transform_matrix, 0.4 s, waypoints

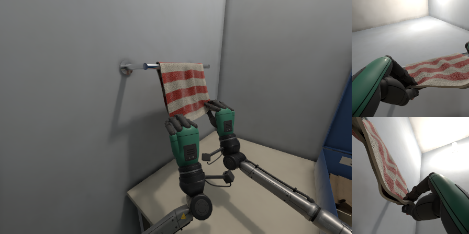R 734 -75 318, 88 39 26, -24 -11 97, 2, tips 17 36 126, 23 53 127, 9 53 127, -13 47 122, -28 49 110. L 594 32 313, 89 38 25, 23 10 -97, 0, tips 16 -35 125, 21 -50 126, 4 -48 126, -13 -47 122, -27 -49 110. Base. Head 5 5. Camera 215 8 460, 94 9 -34, 8 -100 -2
right matrix: -0.402 -0.239 0.884 0.734 0.916 -0.106 0.388 -0.075 0.001 0.965 0.261 0.318; gripper: 0.002; thumb: 0.017 0.036 0.126; index: 0.023 0.053 0.127; middle: 0.009 0.053 0.127; ring: -0.013 0.047 0.122; little: -0.028 0.049 0.110
left matrix: 0.398 0.231 0.888 0.594 -0.917 0.101 0.385 0.032 -0.001 -0.968 0.252 0.313; gripper: 0.000; thumb: 0.016 -0.035 0.125; index: 0.021 -0.050 0.126; middle: 0.004 -0.048 0.126; ring: -0.013 -0.047 0.122; little: -0.027 -0.049 0.110
base: 0.000 0.000 0.000
head: 0.087 0.087

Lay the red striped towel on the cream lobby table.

right matrix: -0.402 -0.247 0.882 0.737 0.915 -0.115 0.386 -0.073 0.006 0.962 0.272 0.315; gripper: 0.000; thumb: 0.019 0.076 0.106; index: 0.018 0.029 0.116; middle: 0.005 0.038 0.120; little: -0.028 0.049 0.109
left matrix: 0.406 0.239 0.882 0.596 -0.914 0.104 0.392 0.035 0.001 -0.966 0.260 0.311; thumb: 0.020 -0.073 0.106; index: 0.019 -0.029 0.116; middle: 0.006 -0.036 0.120
